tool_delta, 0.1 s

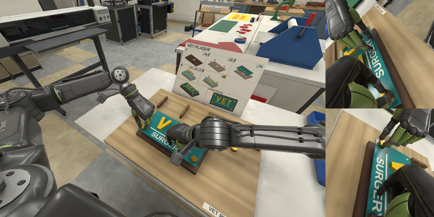R 46 458 257, -1 100 1, -61 -1 80, 19, tips 15 23 124, 15 71 125, 6 44 75, -10 40 66, -21 39 60. L -81 450 360, 1 100 1, -82 0 57, 0, tips 27 -36 122, 16 -57 123, 6 -45 63, -10 -43 56, -22 -42 51. Base. Camera 529, 0 70 72, 100 0 0

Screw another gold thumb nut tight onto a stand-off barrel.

R497497515501499500503t497498500i500500499m500500500r500500500l500500500 L501502506499501501499t494468483i507530482m500500500r500500500l501501500 B500500500
